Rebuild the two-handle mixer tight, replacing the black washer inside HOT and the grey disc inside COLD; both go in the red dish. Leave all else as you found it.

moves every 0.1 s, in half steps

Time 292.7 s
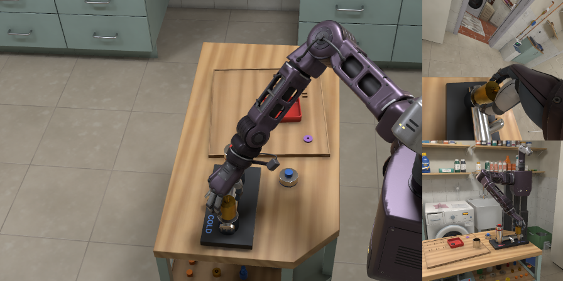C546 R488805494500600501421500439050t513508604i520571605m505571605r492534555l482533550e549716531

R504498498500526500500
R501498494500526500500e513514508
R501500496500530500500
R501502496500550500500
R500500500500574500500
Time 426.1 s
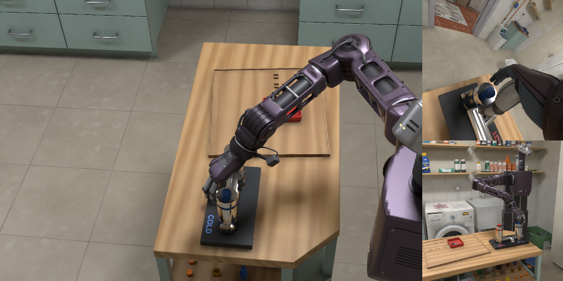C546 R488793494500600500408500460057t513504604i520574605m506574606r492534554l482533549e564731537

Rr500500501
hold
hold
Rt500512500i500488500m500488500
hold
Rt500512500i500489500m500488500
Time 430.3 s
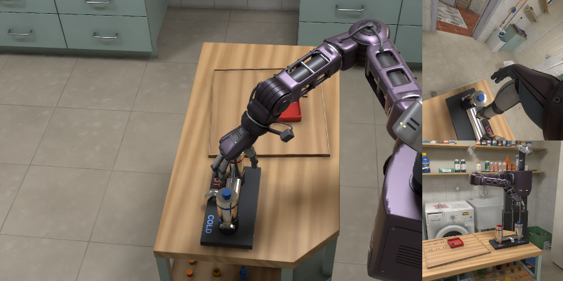C546 R495772492500600500408500460072t513497605i520582605m505582605r492534555l482533549e571723538

hold
hold
hold
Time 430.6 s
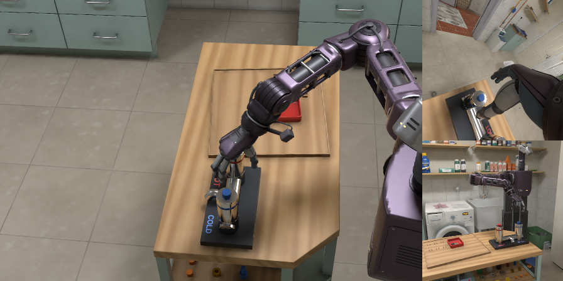C546 R495772492500600500408500460072t513497605i520582605m505582605r492534555l482533549e571723538

R502500498
done
